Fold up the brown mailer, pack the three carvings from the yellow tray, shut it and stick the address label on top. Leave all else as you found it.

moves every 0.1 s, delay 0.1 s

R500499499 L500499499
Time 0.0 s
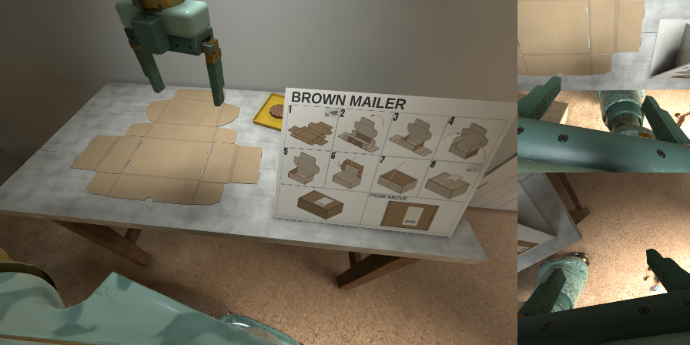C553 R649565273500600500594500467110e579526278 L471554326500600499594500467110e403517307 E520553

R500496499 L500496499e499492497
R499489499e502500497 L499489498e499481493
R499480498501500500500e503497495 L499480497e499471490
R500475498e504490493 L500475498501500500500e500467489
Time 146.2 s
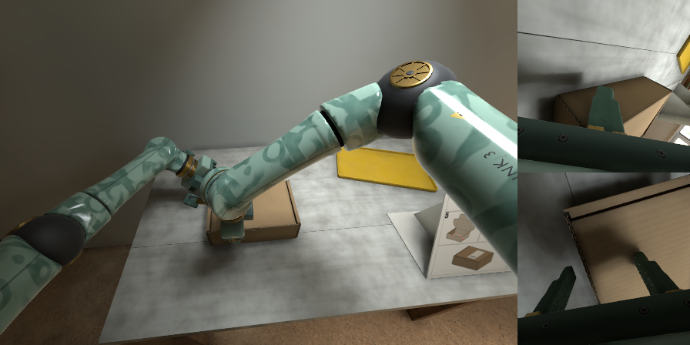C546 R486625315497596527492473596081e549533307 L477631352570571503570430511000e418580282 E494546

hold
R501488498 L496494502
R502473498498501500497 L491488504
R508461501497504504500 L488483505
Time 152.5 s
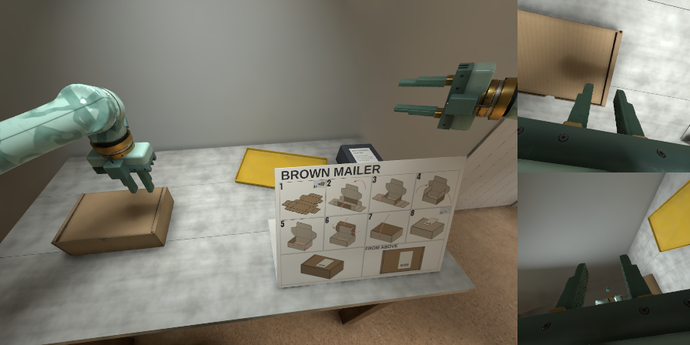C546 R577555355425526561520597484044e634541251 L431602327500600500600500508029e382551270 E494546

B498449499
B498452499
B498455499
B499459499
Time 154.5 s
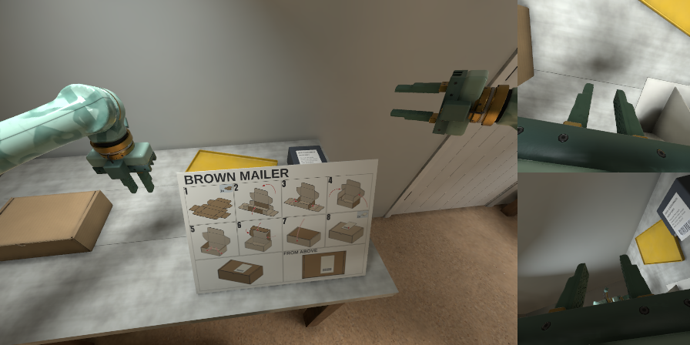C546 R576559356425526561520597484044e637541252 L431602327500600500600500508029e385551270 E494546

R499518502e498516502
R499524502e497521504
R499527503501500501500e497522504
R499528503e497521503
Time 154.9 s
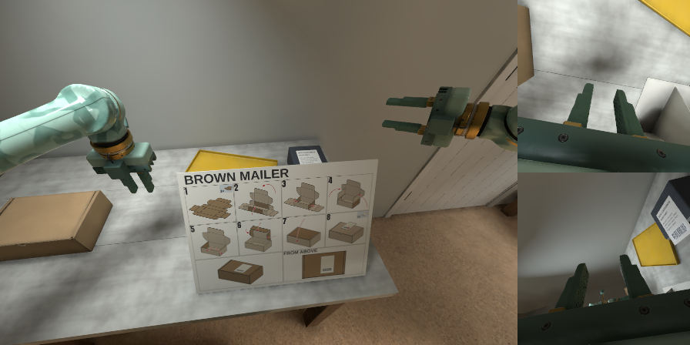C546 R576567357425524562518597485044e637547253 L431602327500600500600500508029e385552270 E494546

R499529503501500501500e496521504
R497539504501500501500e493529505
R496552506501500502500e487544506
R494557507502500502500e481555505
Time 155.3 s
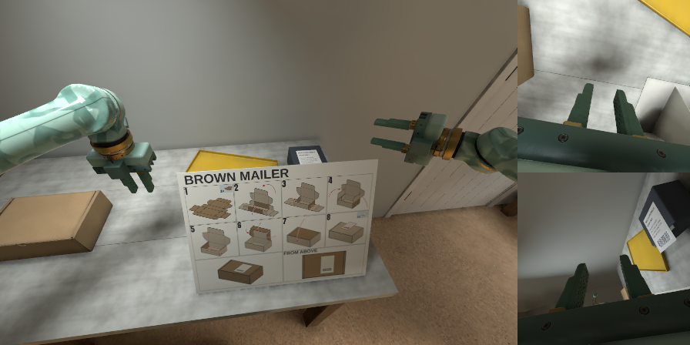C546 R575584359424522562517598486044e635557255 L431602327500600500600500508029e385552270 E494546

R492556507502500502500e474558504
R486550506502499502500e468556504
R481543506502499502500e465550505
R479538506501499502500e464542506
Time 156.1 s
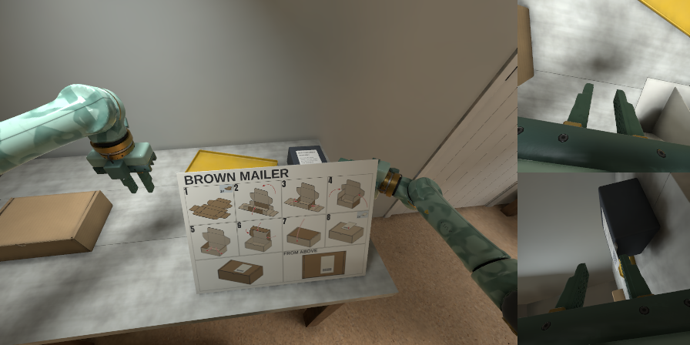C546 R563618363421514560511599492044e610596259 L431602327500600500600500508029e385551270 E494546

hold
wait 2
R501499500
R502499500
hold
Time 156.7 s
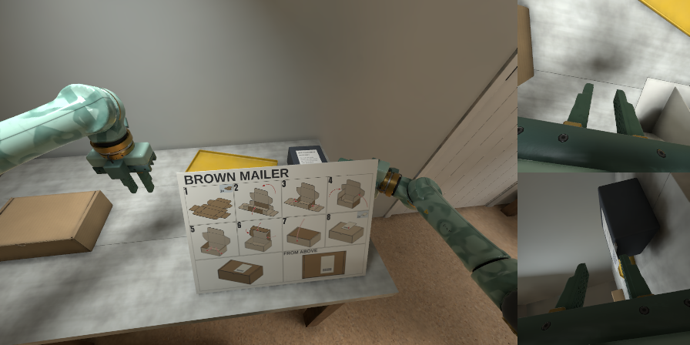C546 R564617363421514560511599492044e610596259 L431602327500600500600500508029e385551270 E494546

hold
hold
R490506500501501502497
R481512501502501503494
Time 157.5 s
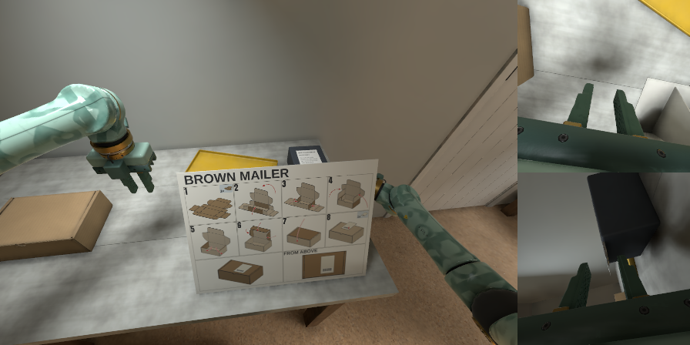C546 R554623365422508562506600495038e602601260 L431602327500600500600500508029e385551270 E494546

R490501504500501501500
R497500501500501500497
hold
hold
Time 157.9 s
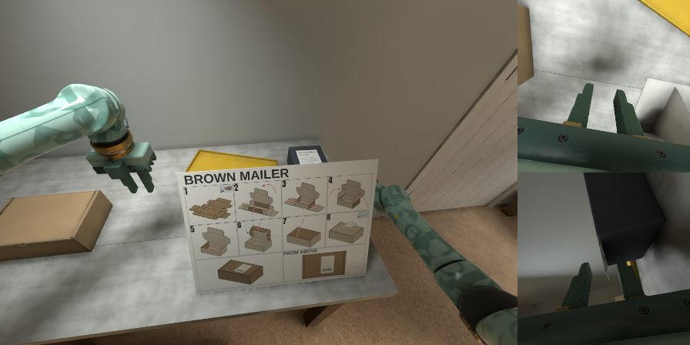C546 R550623366423507563506600495035e599603261 L431602327500600500600500508029e385551270 E494546

hold
R500499500500500500465
hold
hold
hold
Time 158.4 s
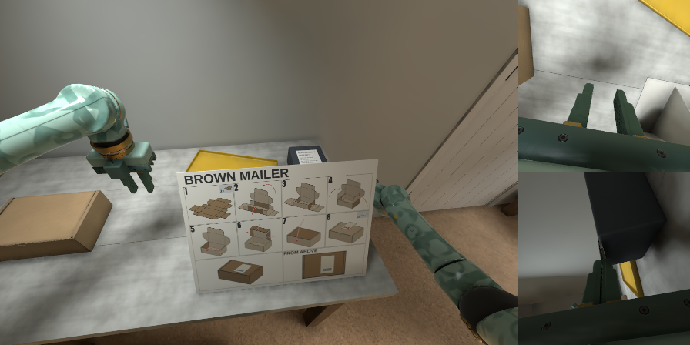C546 R551623366423507563506600495000e599603262 L431602327500600500600500508029e385552270 E494546

hold
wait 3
R502492500
R504483500
R512476500500499500500
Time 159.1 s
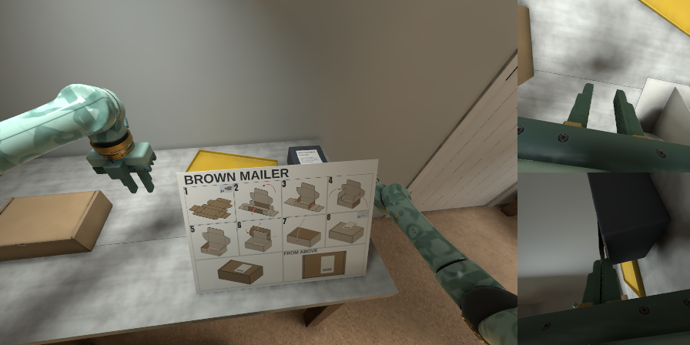C546 R551621366423507563506600495000e600603261 L431602327500600500600500508029e385551270 E494546

R519472500500497500500
R526468501
R530466500499498499500
R533464498498499497500
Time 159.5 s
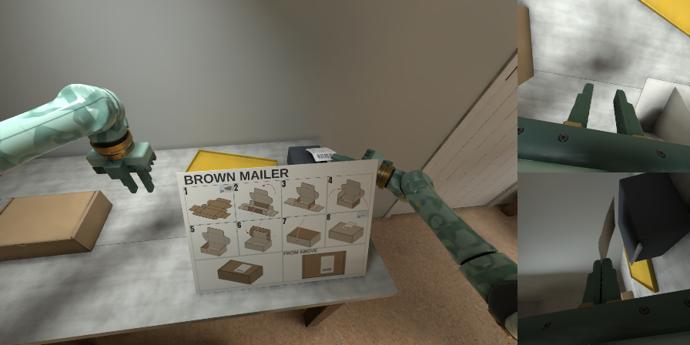C546 R560609367421508561506600495000e607597262 L431602327500600500600500508029e385551270 E494546

R533461497498500496500
R527455495497500496500e531465495
R519449492497500496500e531461494
R510444489497501497500e529459492
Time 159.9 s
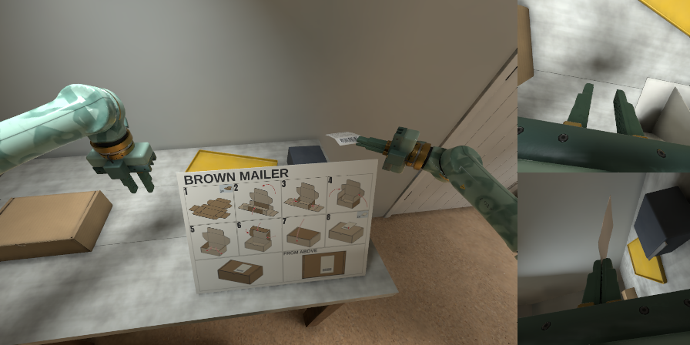C546 R573591366422515561512599491000e620584261 L431602327500600500600500508029e385552270 E494546

R502443487497501497500
R499442486497501496500
R499443486497501496500
R500450488498501497500
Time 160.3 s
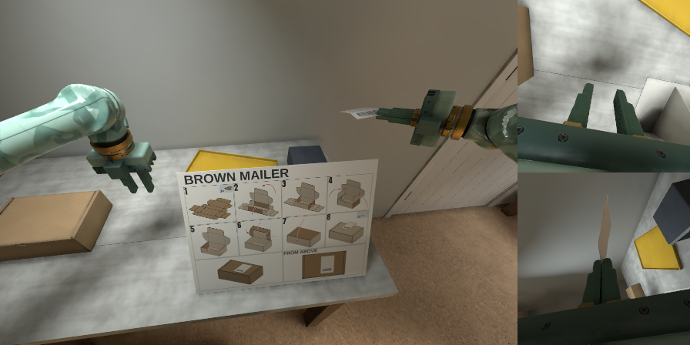C546 R574566360424523561518597485000e631566257 L431602327500600500600500508029e385552270 E494546

R500461491499501498500
R500478495
hold
R500499500
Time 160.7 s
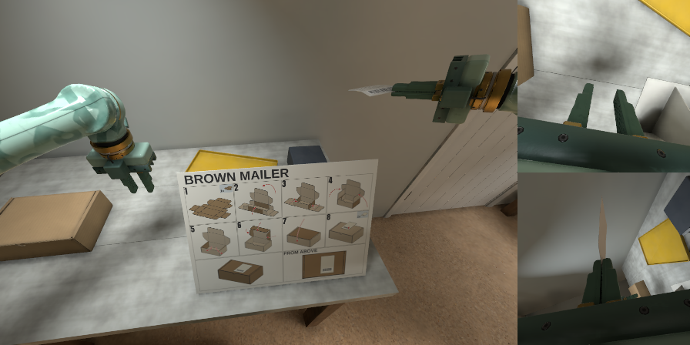C546 R574552357426526562520597483000e635555256 L431602327500600500600500508029e385551270 E494546

hold
hold
B500503500
B500509500
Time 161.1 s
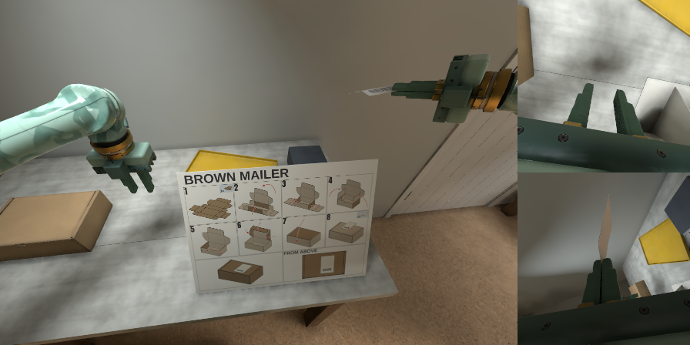C546 R574552357426526562520597484000e635555256 L431602327500600500600500508029e385551270 E494546

B500515500
B500521500
R499499499 B500528501
B501533501
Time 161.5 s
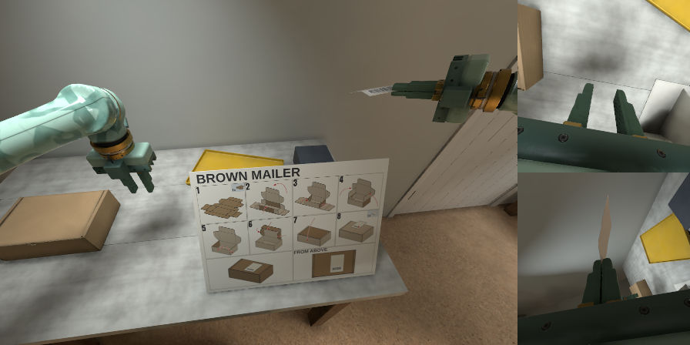C546 R574552357425525562520597484000e636555256 L430602327499600500600501508029e386551271 E494546

B501539500
B500544500
B500548501
B501553501
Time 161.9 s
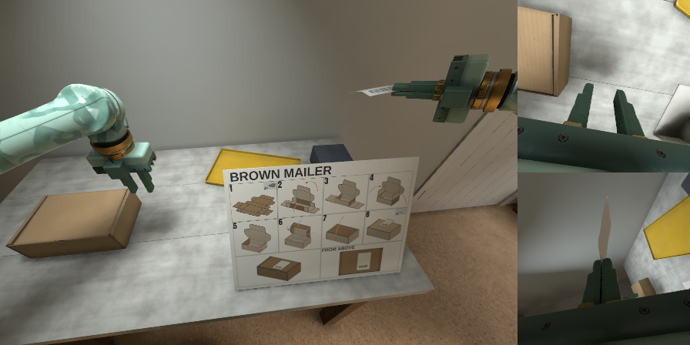C546 R574552357425526562520597484000e637555256 L431602327500600500600500508029e387551271 E494546

B501557500
B501560501
B500562501
B500564501
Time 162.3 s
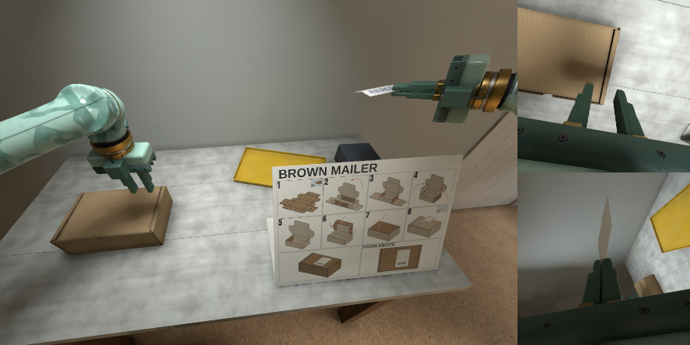C546 R574552357425525562520597484000e638555256 L431602327500600500600500508029e388551271 E494546

B501565501
B501566501
B501566500
B501565500
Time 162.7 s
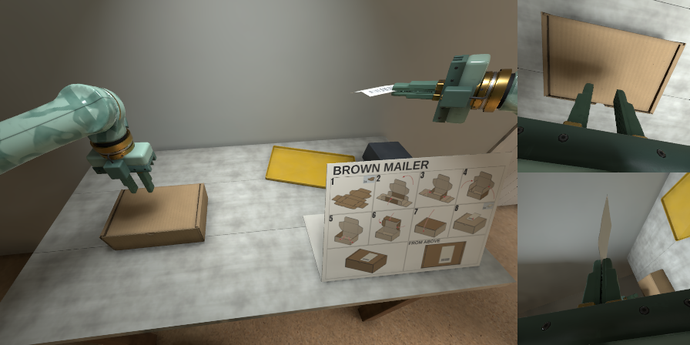C546 R574552357425526562520597484000e638555256 L431602327500600500600500508029e388551271 E494546

B501564501
B500562501
B500560501
B501557501
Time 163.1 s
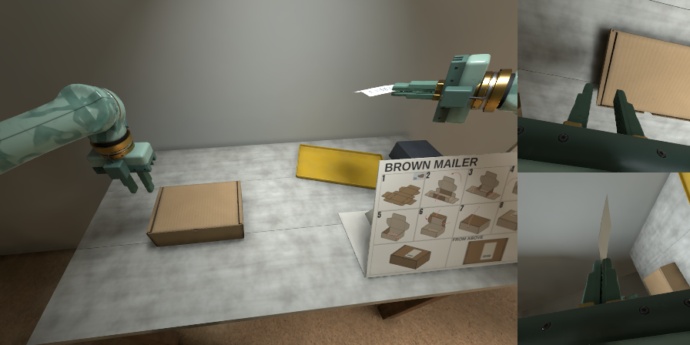C546 R574552357426526562520597484000e638555256 L431602327500600500600500508029e388551271 E494546

B501553501
B500548500
B500544500
B501539501
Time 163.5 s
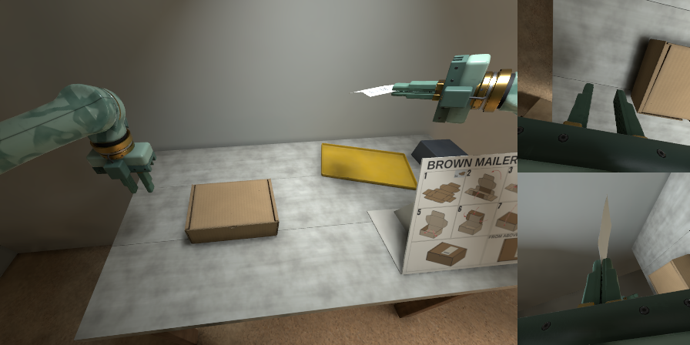C546 R574552357426526562520597484000e637555256 L431602327500600500600500508029e387551271 E494546

B501533501
B500528500
B500522500
B500516500
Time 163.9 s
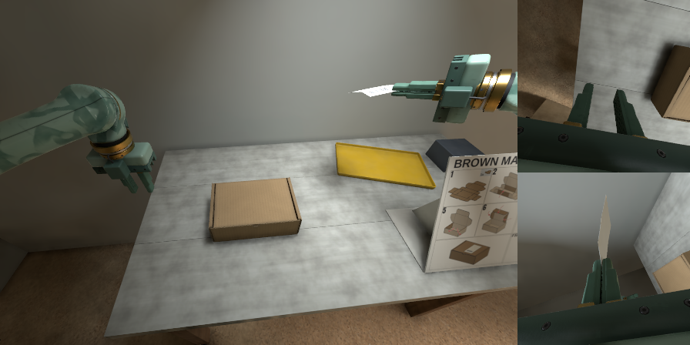C546 R574552357426526562520597484000e636555256 L431602327500600500600500508029e386551270 E494546

B500509500
hold
hold
hold
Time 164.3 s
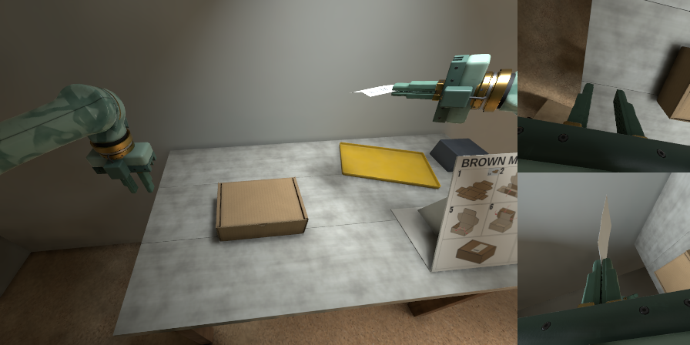C546 R574552357426526562520597484000e635555256 L431602327500600500600500508029e385551270 E494546

hold
R486508492500500501500 L506500502
R473519484500500502500 L515500504
R464527478500500503500 L522500506
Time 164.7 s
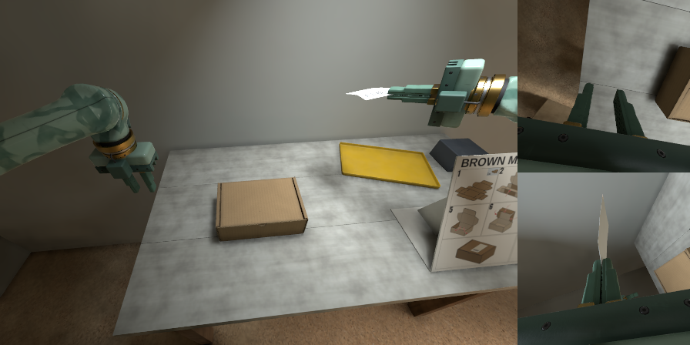C546 R570555355425525562519597484000e635555255 L433602328500600500600500508029e386551271 E494546

R457531474500500504500 L526501508
R454533473500500504500 L529502509
R456531474501499503500 L529501508500499500500
R466524479501499503500 L523500506
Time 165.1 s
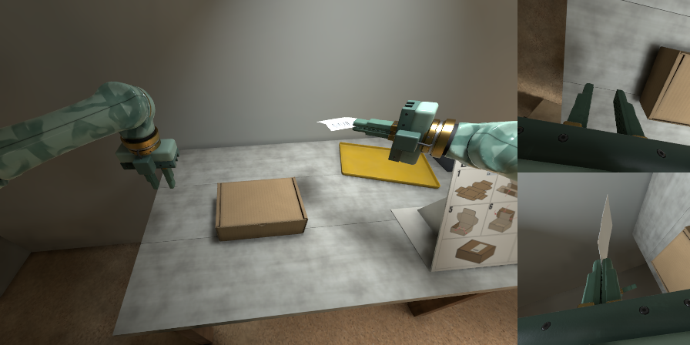C546 R552569344424521562514598484000e636556251 L444602331499600500600501508029e393552278 E494546

R475517484 L517500505
R478514486500500501500 L514500504
R479514487500500502500 L513500504
R477519486500500502500 L516501505
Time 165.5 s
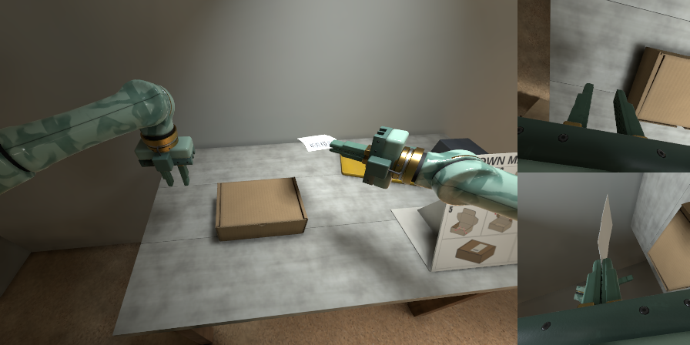C546 R541577337423518562511598484000e635559253 L452603334499600500600501508029e399551283 E494546

R470527484500500502500 L523501507
R467533483500500503500 L529501508500500499500
R469536484500500503500 L531501509
R471537486500500502500 L530501509501499500500
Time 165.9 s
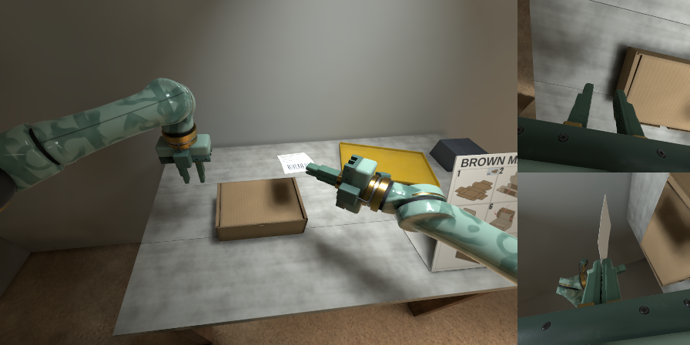C546 R528589330422515561506599484000e626582249 L462603337500600499600500509029e407551287 E494546

R473537488500500502500 L529501508501499500500
R476535490500500502500 L526501507
R478533491500500502500 L521501506
R483525492 L514500504
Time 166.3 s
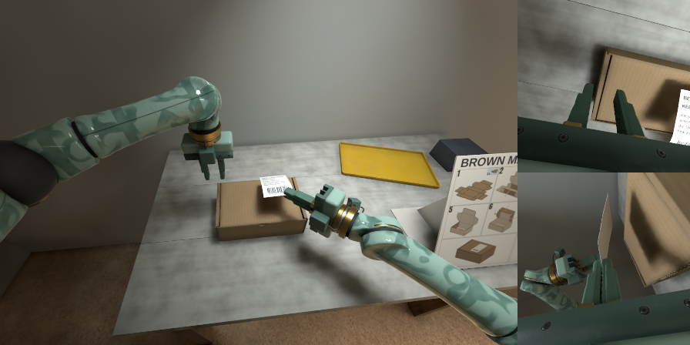C546 R516605325422512562503599485000e614598244 L474604341500600500600500510029e419551292 E494546

R492512495 L506499502
hold
R500499500
hold
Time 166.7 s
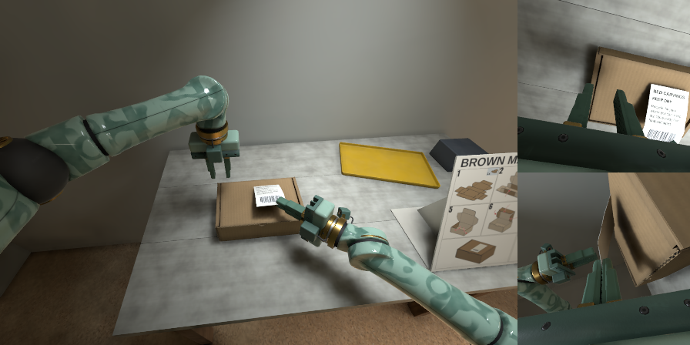C546 R513609324422511562502599485000e610603241 L477604342500600500600500509029e422551293 E494546

R500502502 L507501500
R500507506 L521504501e519506503
R500511506 L535506503500499500500
R500513503 L545507504
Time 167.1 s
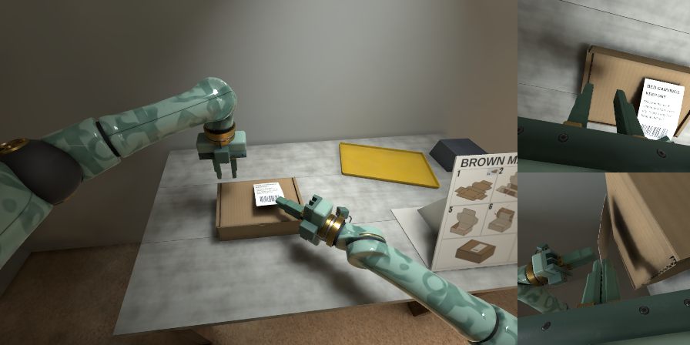C546 R513612325422511562502599485000e610602243 L483605342500600500600500510029e426552294 E494546

R500513499 L550508504
R500512497 L551510503
R500510497 L543515502
R500506498500499500500 L526524501
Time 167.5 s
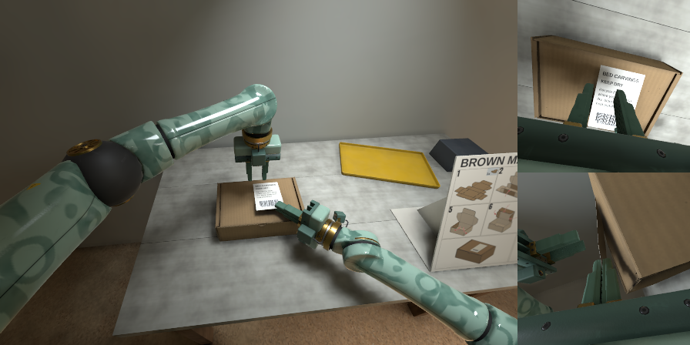C546 R513617325422511562502599485000e609602244 L504609344500600499599500510029e448554295 E494546

R500501499 L510527501
R500500500500500500500 L502523501
R500499500 L500516500
L500512499
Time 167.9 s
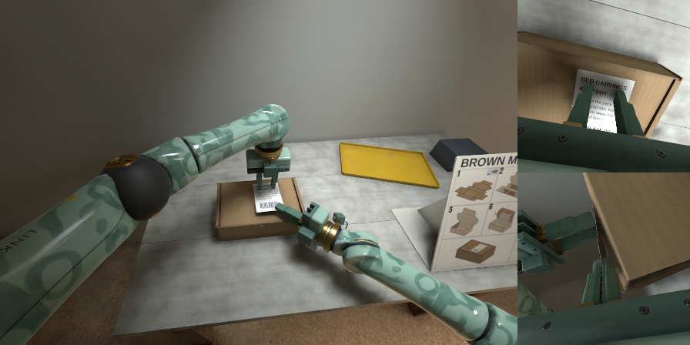C546 R513618325422511561502599485000e610602244 L509620344500600500599500510029e458558292 E494546

L500508500500499500500
hold
L500507500
hold
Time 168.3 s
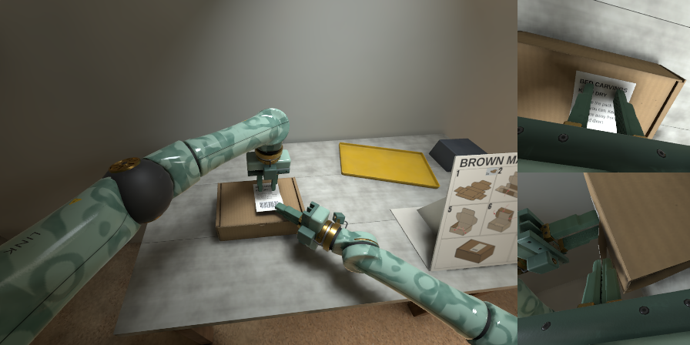C546 R513618326422511561502599485000e610602245 L509621345500600500599500511029e458559293 E494546

hold
R500500501
hold
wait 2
R500500500500500500510
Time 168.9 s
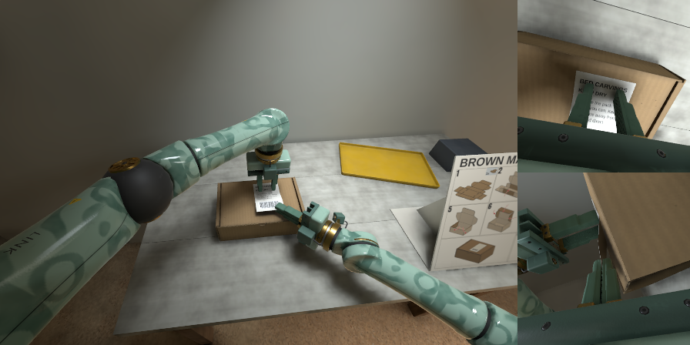C546 R513618326422511561502599485000e610602245 L509621345500600501599500511029e458560293 E494546

R500500500500500500509
R500500501
hold
R502500499
